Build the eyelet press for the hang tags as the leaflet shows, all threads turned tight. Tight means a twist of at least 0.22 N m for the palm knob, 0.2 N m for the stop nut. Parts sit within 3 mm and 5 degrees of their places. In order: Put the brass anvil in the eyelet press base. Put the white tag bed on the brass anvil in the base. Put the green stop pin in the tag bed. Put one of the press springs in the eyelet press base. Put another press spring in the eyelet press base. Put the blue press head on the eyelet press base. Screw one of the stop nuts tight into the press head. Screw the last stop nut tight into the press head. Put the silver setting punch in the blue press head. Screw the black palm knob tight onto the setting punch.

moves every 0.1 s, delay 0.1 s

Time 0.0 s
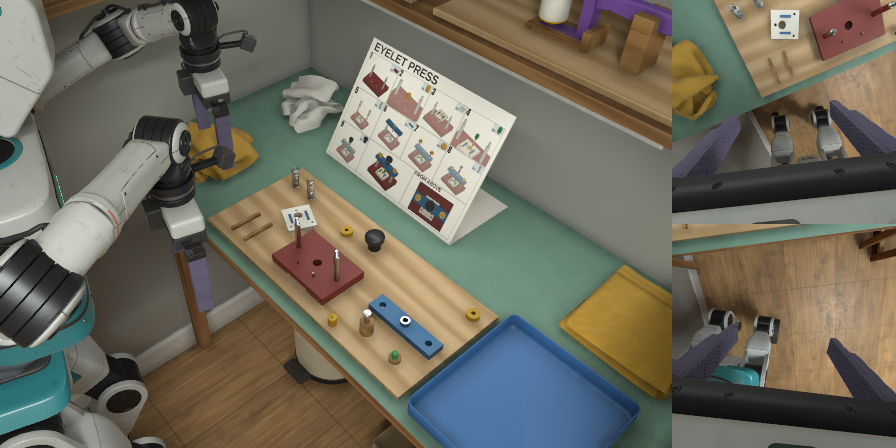C544 R441702429500600500544500410128e424626356 L442697508500600500544500410128e393662555

hold
L500501500
R500499500e499503500 L500503500e500503500
Re498506500 L500507500e500507500
Re497508500 L500510500e500510500
Re496510500 L500512500e500513500
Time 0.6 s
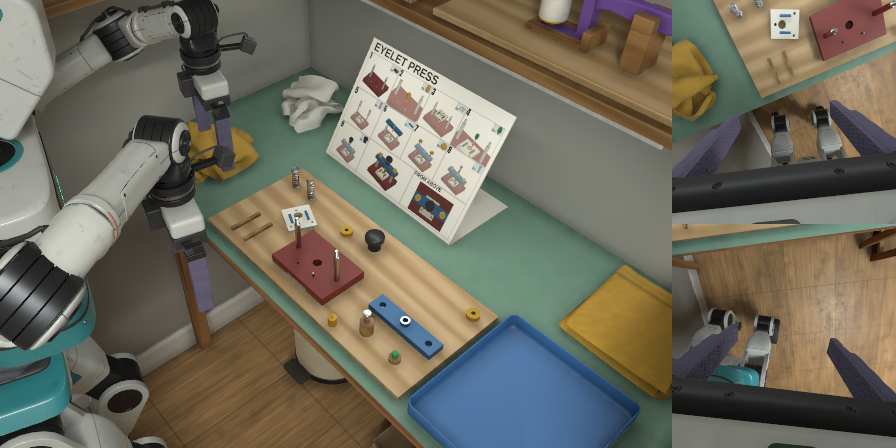C544 R441702429500600500544500410128e423628356 L441699508500600500544500410128e393664555

Re496513500 L500515500e500515500
Re496515501 L500517500e500517500
Re495516501 L500519500e500519500
Re495516502 L500520500e500520500
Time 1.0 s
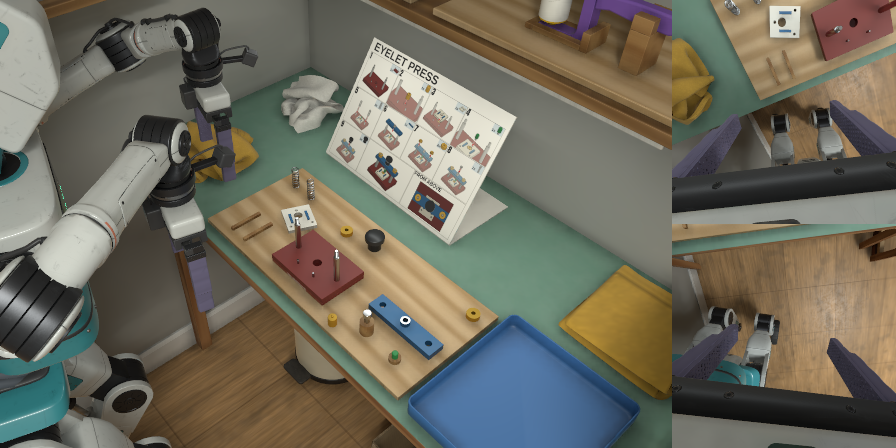C544 R441702429500600500544500410128e422633356 L441705508500600500544500410128e393670555

Re496516502 L500520500e500521500
Re496516503 L500520500e500520500
Re495516503 L500520500e500520500
Re496515503 L500519500e500520500
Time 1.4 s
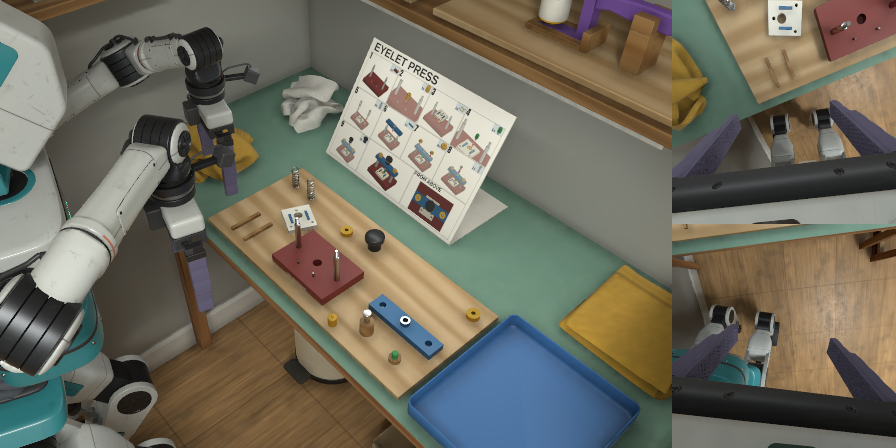C544 R441702429500600500544500410128e420640357 L441714508500600500544500410128e393679555

Re497514503 L500517500e500518500
Re497512503 L500516500e500515500
R500501500e497510503 L500513500e500513500
Re498508502 L500510500e500510500
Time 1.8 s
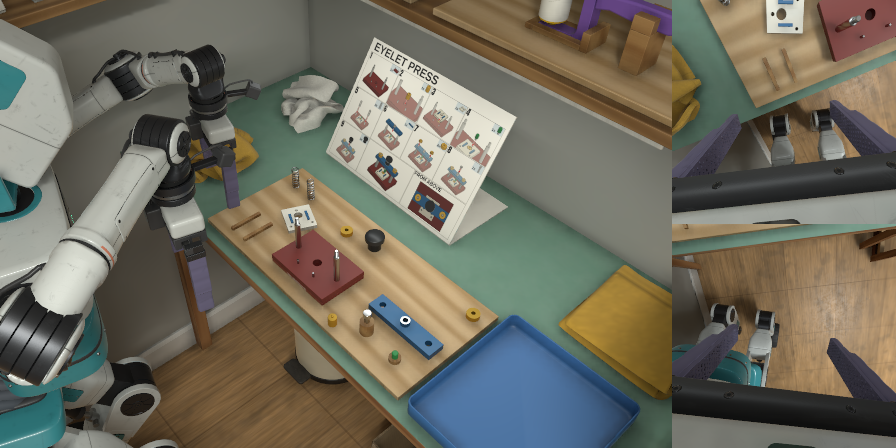C544 R441702429500600500544500410128e418646358 L441722508500600500544500410128e393687555

L500507500e500507500
hold
hold
hold
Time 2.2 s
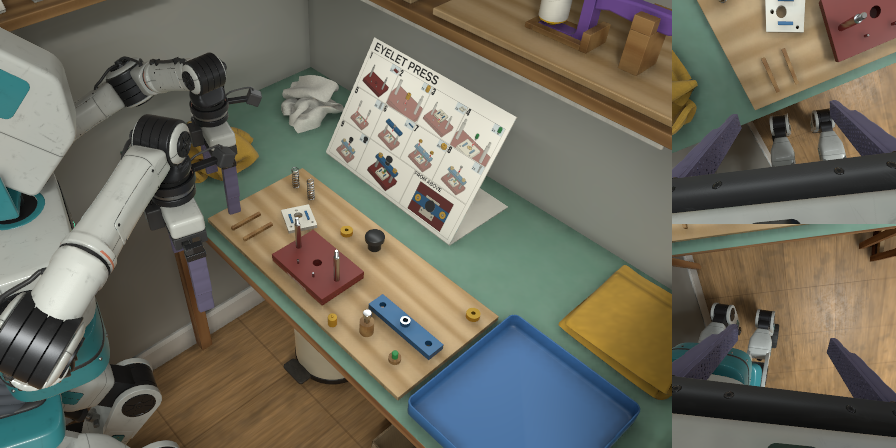C544 R441702429500600500544500410128e417649359 L441725508500600500544500410128e393690555

B500500497
B500500490
B500500480
B500500470
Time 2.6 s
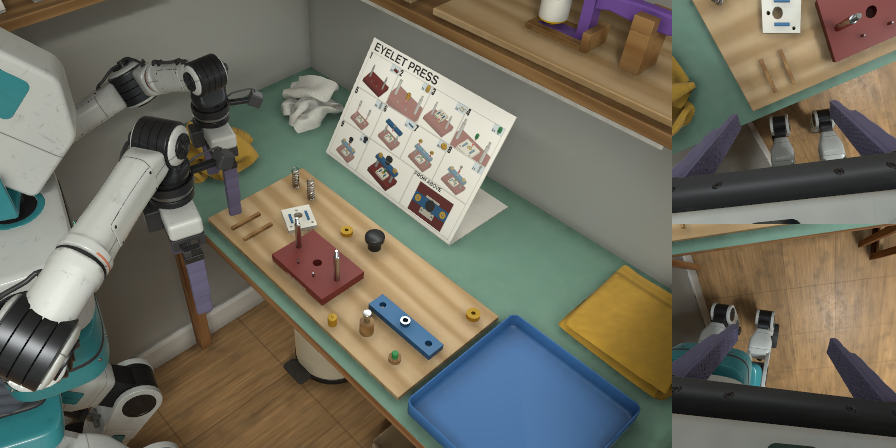C544 R441702427500600500542500409128e416649358 L443725506500600500542500409128e394690554

R500500499 L501501499 B500500460
B500500451
B500500444
B500500437
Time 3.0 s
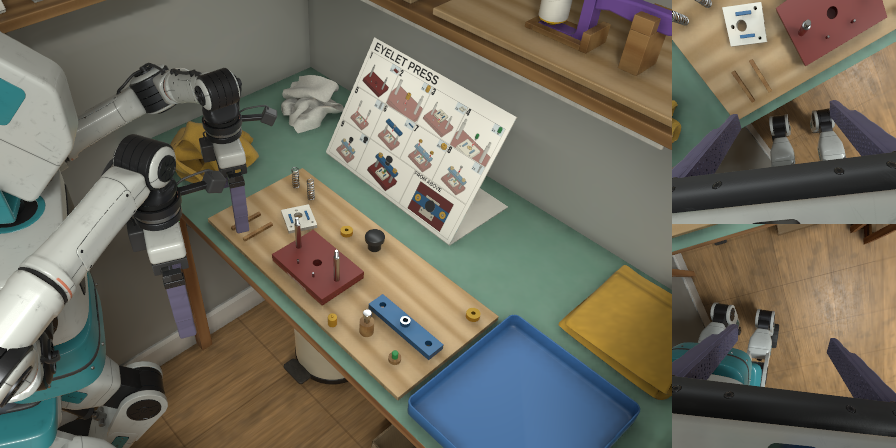C544 R438702415500600500530500404128e406649351 L450725493500600500530500405128e407690548

B500500431
R500501499 B500500426
L500499499 B500500423
B500500421
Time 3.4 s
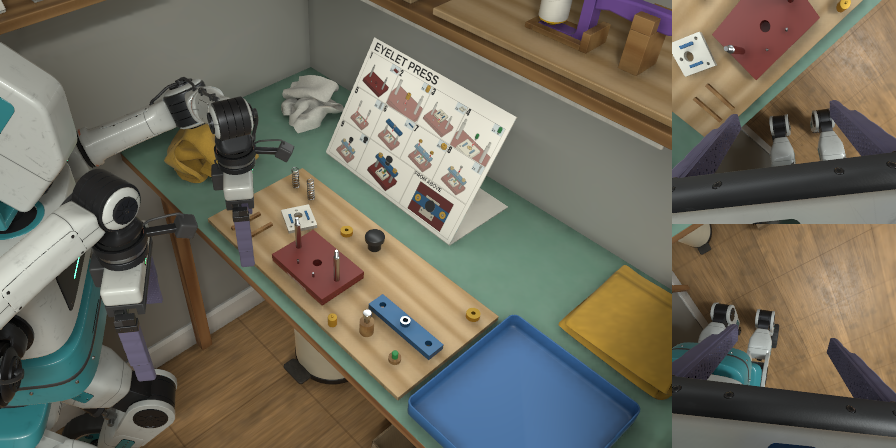C544 R429702397500600500509500400128e385649341 L457725471500600500509500400128e426690534

B500500420
B500500421
B500500423
B500500426
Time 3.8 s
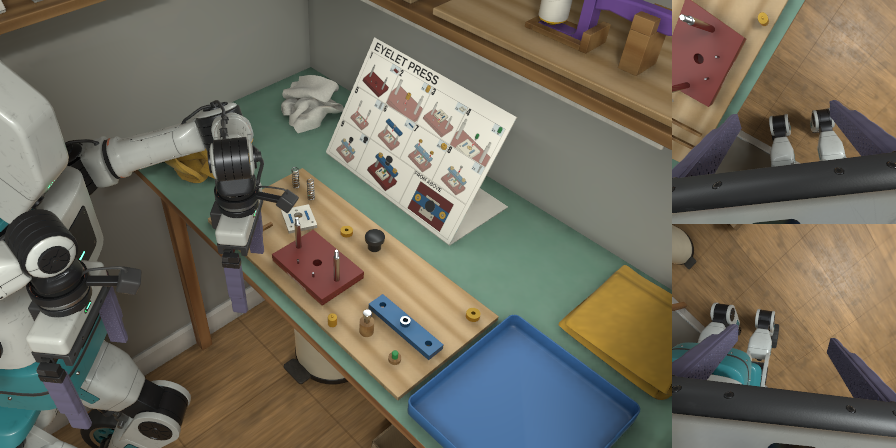C544 R415702379500600500485500401128e358649336 L460725444500600500485500401128e445690513

B500500430
B500500436
B500500442
B500500450
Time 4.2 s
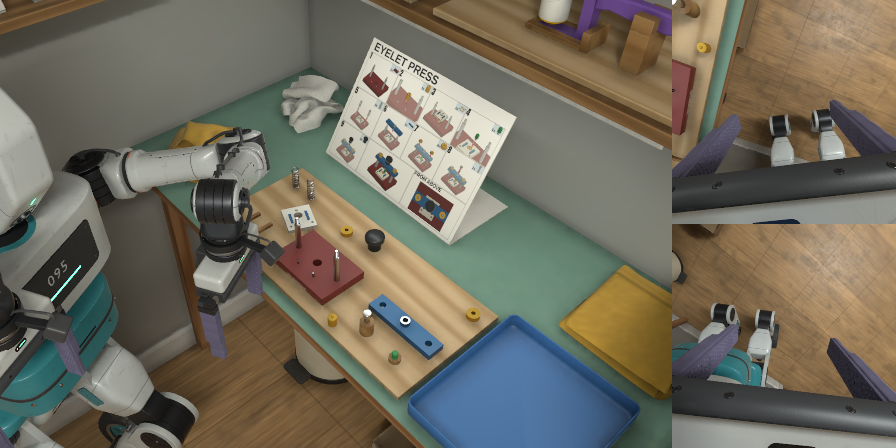C544 R399702367500600500465500406128e335649337 L457725422500600500465500406128e457690492

L500501501 B500500459
B500500468
R501499501 L501500501 B500500477
B500500487
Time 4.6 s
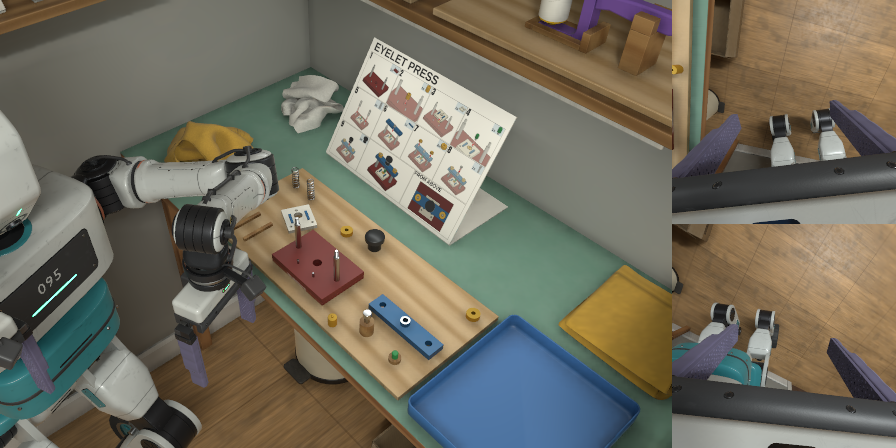C544 R390702362500600500454500411128e320649339 L453725409500600500454500411128e462690477

R501500501 B502500496
B509500501
B520500501
B532500500
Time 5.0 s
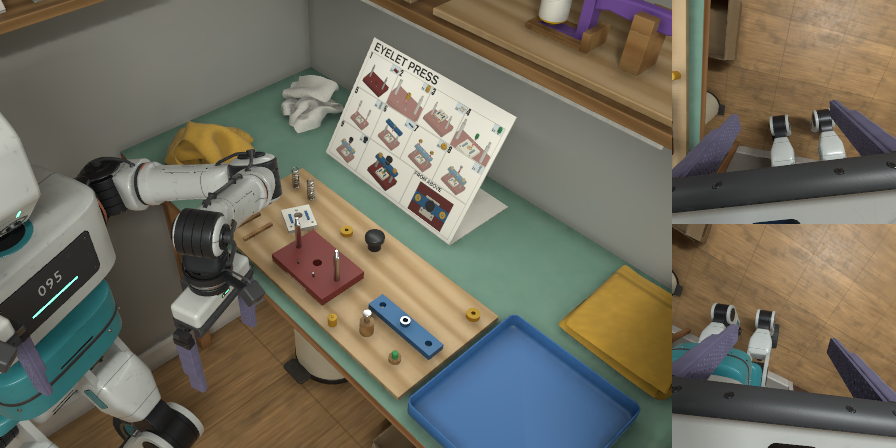C544 R391702361500600500453500412128e320649340 L455725407500600500453500412128e464690474

B543500500
L501501500 B551500500
B557500500
B562500500
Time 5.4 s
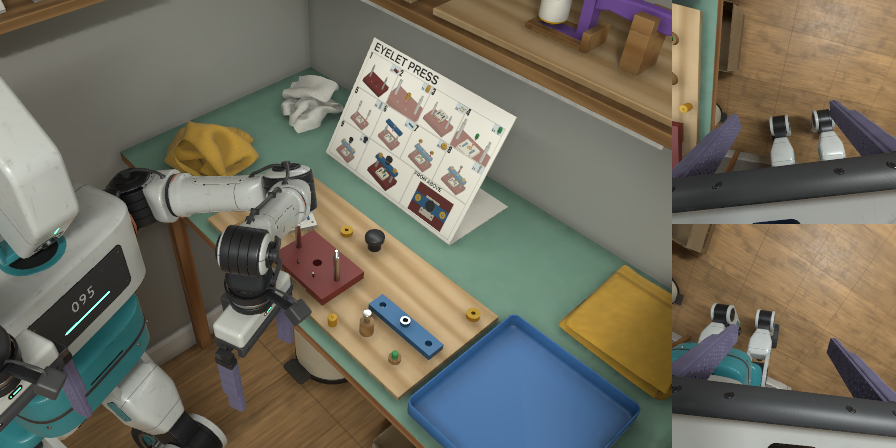C544 R408702352500600500453500412128e335649332 L472725398500600500453500412128e479690466

B565500500
B566500500
B564500500
B561500500
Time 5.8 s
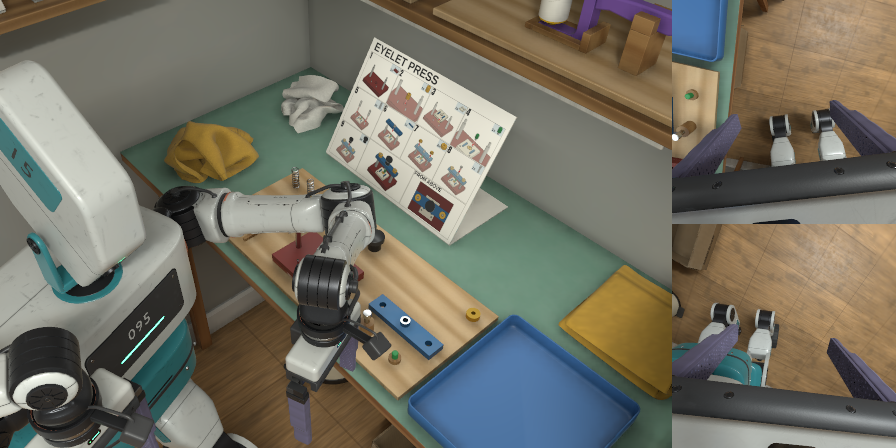C544 R433702338500600500453500412128e360649318 L498725384500600500453500412128e504690453

B556500500
B549500500
B540500500
B530500500
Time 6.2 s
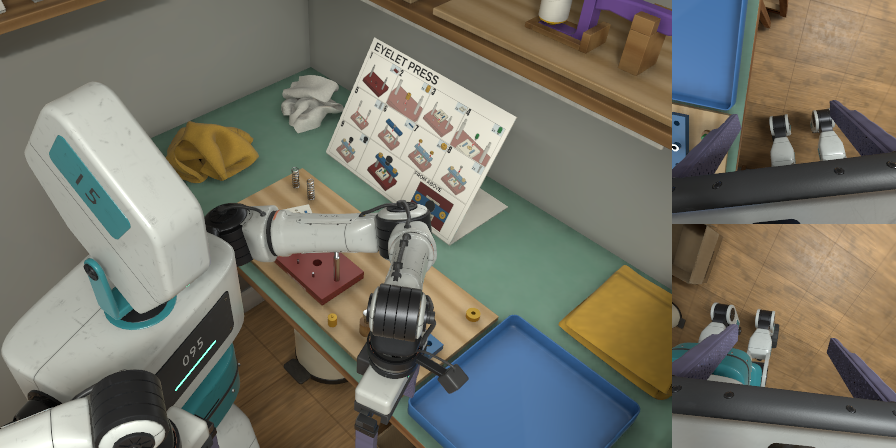C544 R454702327500600500453500412128e382649306 L518725373500600500453500412128e526690441

B519500500
B508500500
B502500503
B499500511
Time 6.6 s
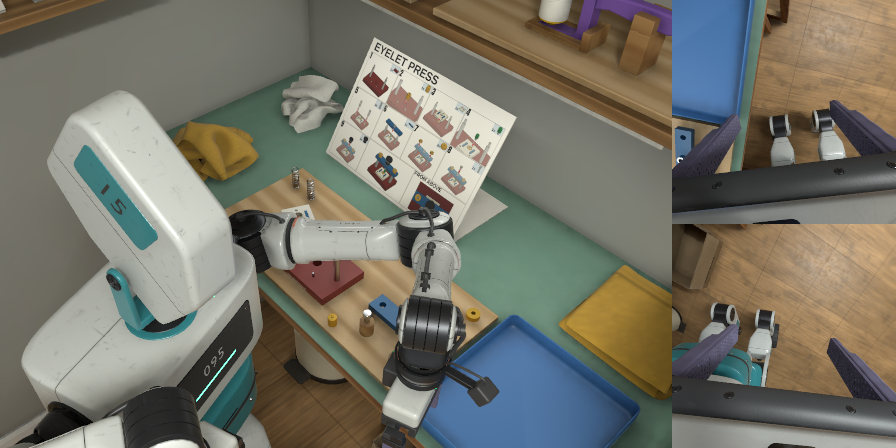C544 R460702324500600500453500412128e390649302 L524725370500600500453500412128e534690437

B500500520
B500500528
L501500501 B501500536
B501500544
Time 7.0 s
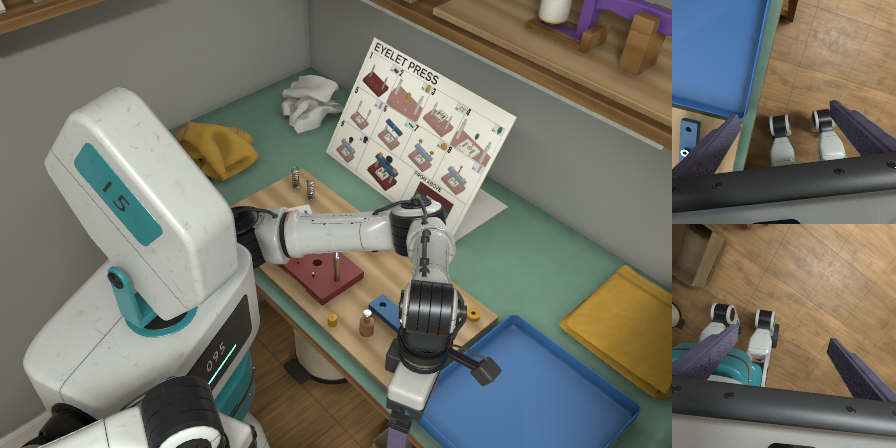C544 R466702327500600500459500409128e395649301 L526725377500600500459500409128e532690443

B500500551
R501500500 B500500557
B500500563
B500500568
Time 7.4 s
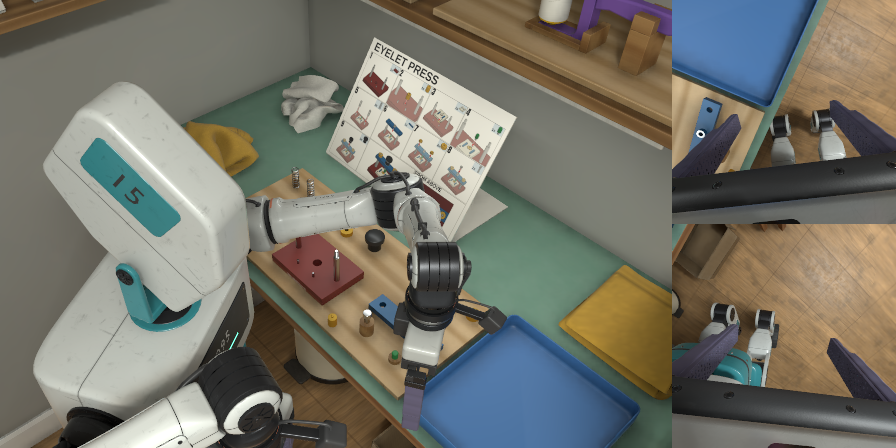C544 R478702335500600500474500403128e412649298 L530725395500600500474500403128e525690460

L500500501 B500500572
R500500501 B500500576
B500500579
B500500581
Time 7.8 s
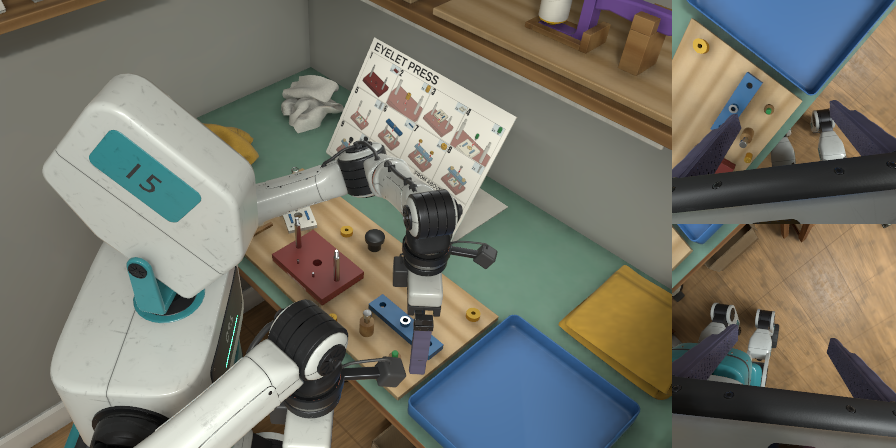C544 R493702350500600500496500400128e436649299 L531725420500600500496500400128e512690481

B500500583
B500500583
B500500581
B500500579
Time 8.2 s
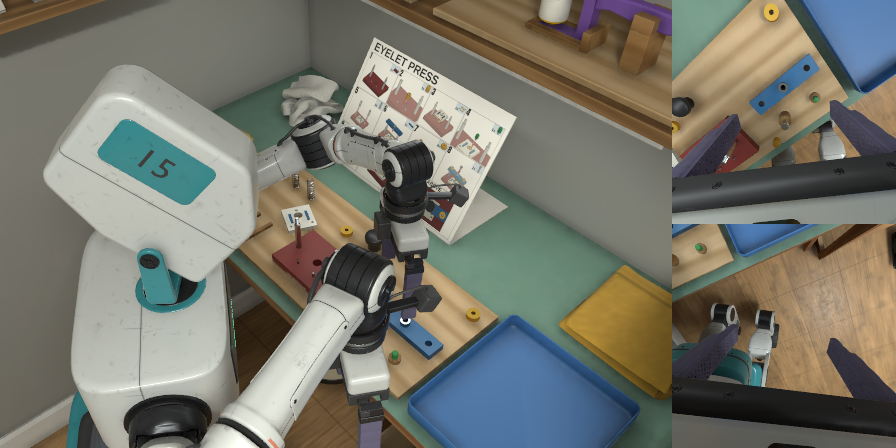C544 R506702370500600500521500402128e463649306 L524725447500600500521500402128e491690502

B500500577
B500500574
B500500570
B500500565
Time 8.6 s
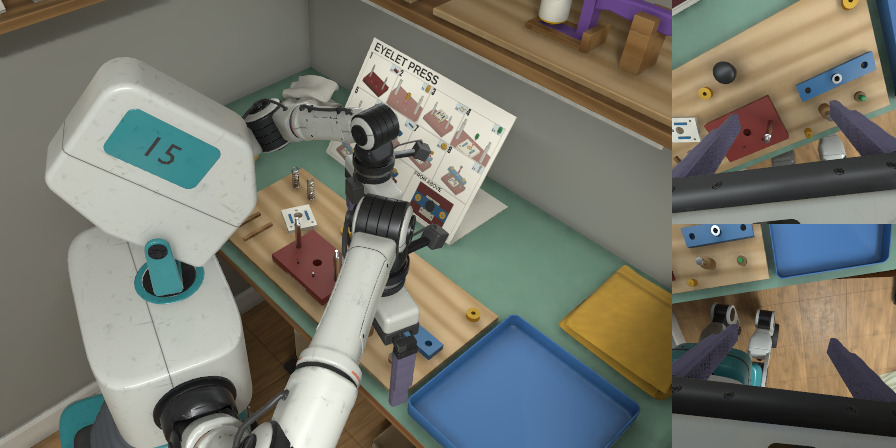C544 R512702390500600500543500410128e486648319 L513725469500600500543500410128e467690515

B500500559
B500500553
R500500499 B500500546
L501500499 B500500538
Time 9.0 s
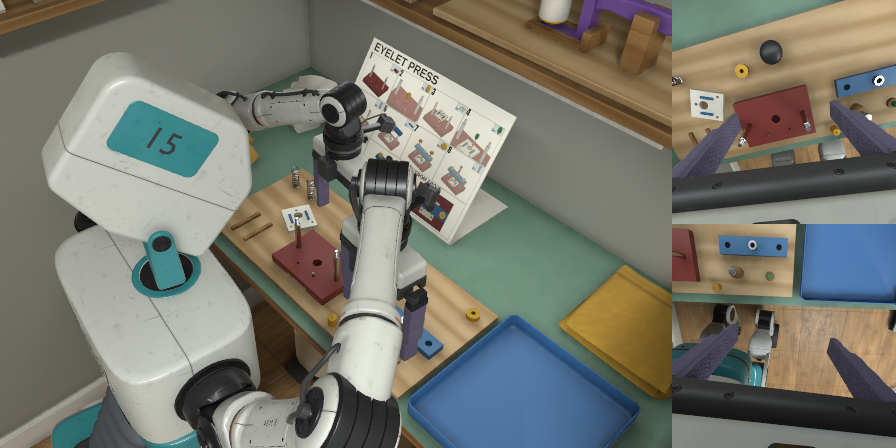C544 R514702406500600500558500419128e501648332 L501725484500600500558500419128e447690522

B500500530
B500500522
B500500514
R500500499
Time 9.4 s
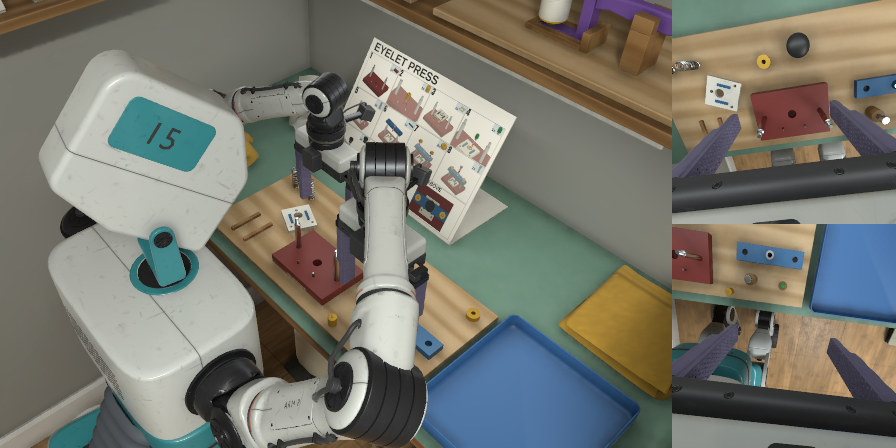C544 R514702414500600500565500424128e508649340 L494725490500600500565500424128e436690524

hold
hold
hold
hold
hold
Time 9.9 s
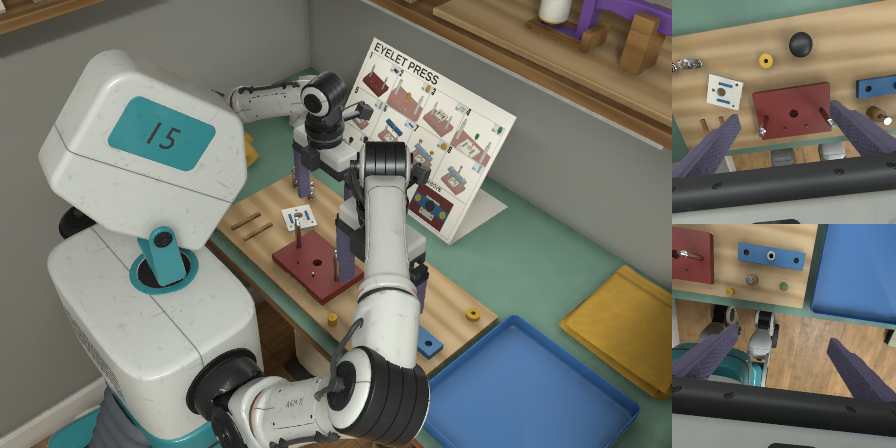C544 R514702414500600500565500424128e509649340 L494725491500600500565500424128e435690524

R501499499500501500500
R503499497501502500500
R505498494502503500500
R507497492503504500500e496504488
R509496490503505500500e493504486
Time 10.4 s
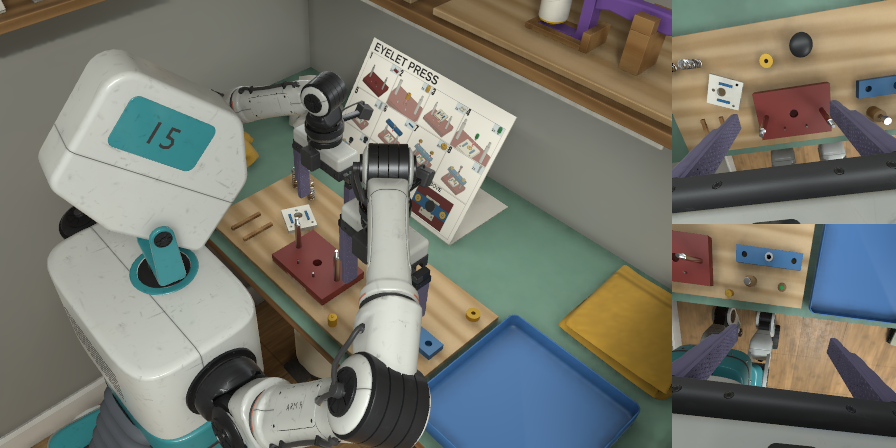C544 R515702413500600501563501422128e509650338 L494725491500600500565500424128e435690524

R510495488504507500500e494506483
R511495485505508500500e495509481
R512496483505508500500e494511479
R512497481506509501500e494514478
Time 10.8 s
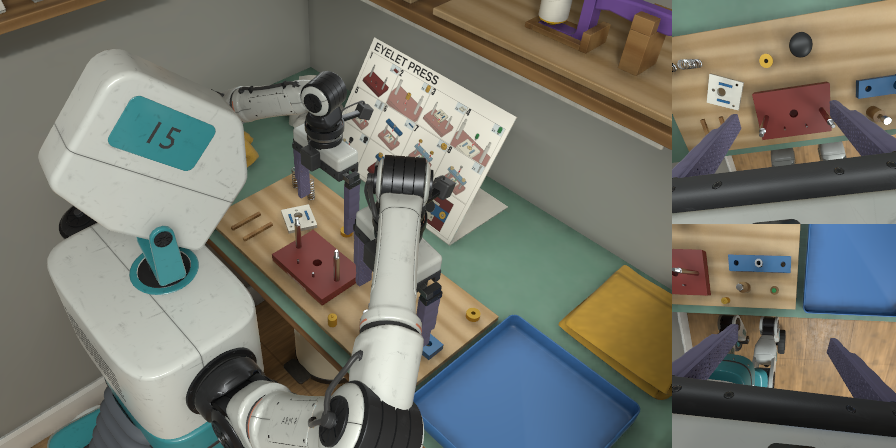C544 R519700407500600508555506417128e506653331 L494725491500600500565500424128e435690524

R512497480506509502500e494517476
R512498480507509503500e495519476
R511500480508509503500e496522476
R510503480508508504500e497525476
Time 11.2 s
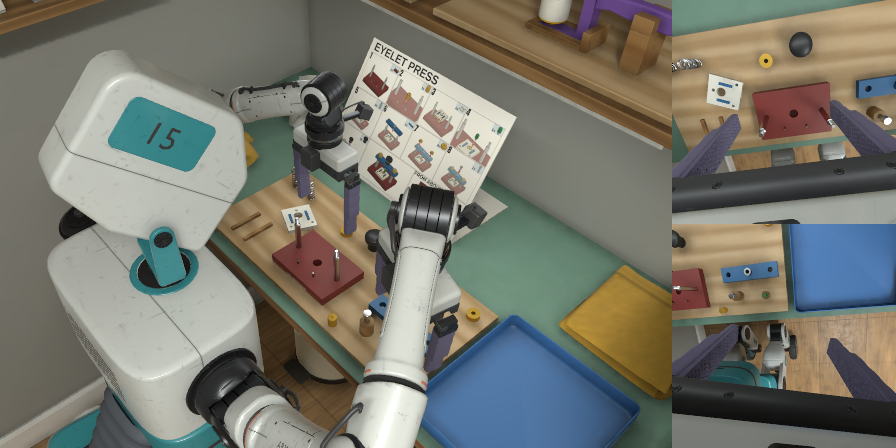C544 R525698399499598518543517411128e504660321 L494725491500600500565500424128e435690524

R510506481508507505500e499528478
R509507484508507505500e501530480
R507509487509506506500e503532483
R506511490509504507500e506535486
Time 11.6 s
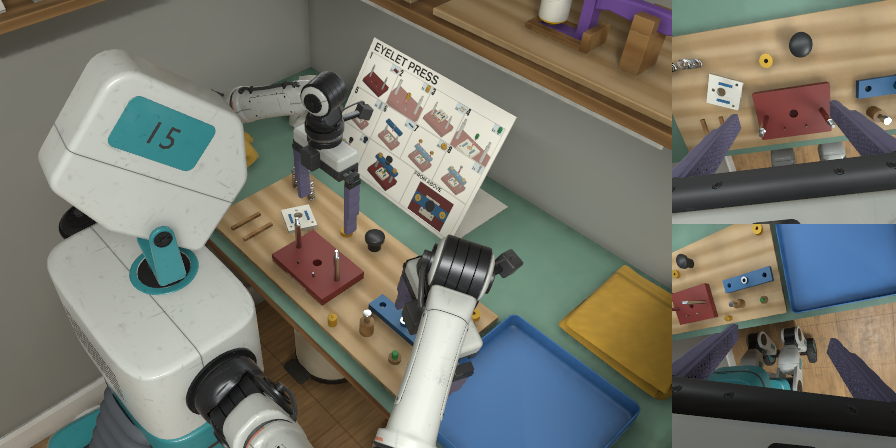C544 R529700391495595532531532410128e504673311 L494725491500600500565500424128e435690524

R505513494508502507500e508534490
R503514499507500507500e512533495
R501515504506499507500e515532499
R500515508506497506500e518530504
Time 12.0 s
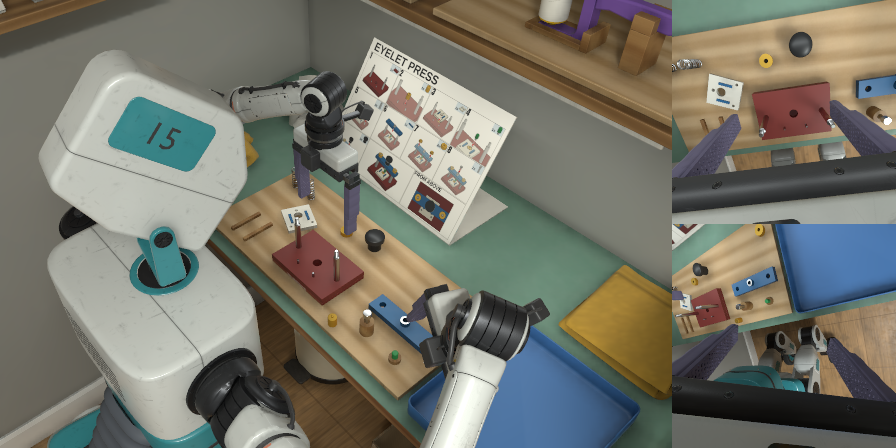C544 R531706389486588545523547415128e508689306 L494725491500600500565500424128e435690524

R498513512505495506500e520529507
R496512516503494505500e525526513
R494511519502492504500e526522516
R493509521501491503500e526517520
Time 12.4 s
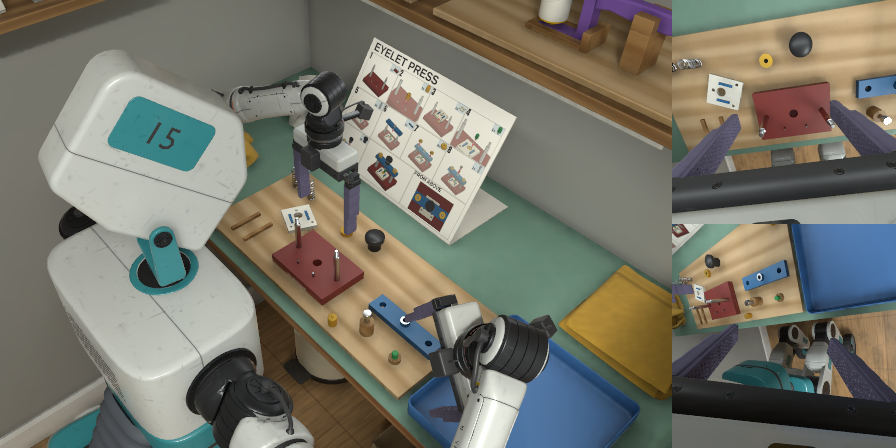C544 R530712394475583550524555420128e516701309 L494725491500600500565500424128e435690524

R492507522499491502500e526513524
R490506523498490500500e525506525 Le500498500
R489505523497490499500e522499525 Le499500500
R489502522496490497500e520495526
